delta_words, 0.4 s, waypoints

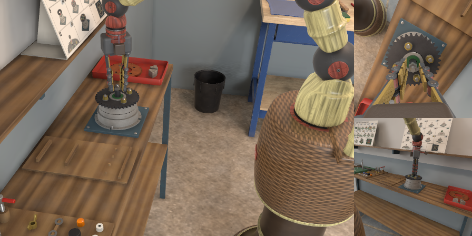R -168 654 1211, 0 100 0, -93 0 -37, 27. Base. Camera 800, 3 54 84, 100 -6 0

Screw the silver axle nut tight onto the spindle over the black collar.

R right 0 cw 17 close 16 B500500500
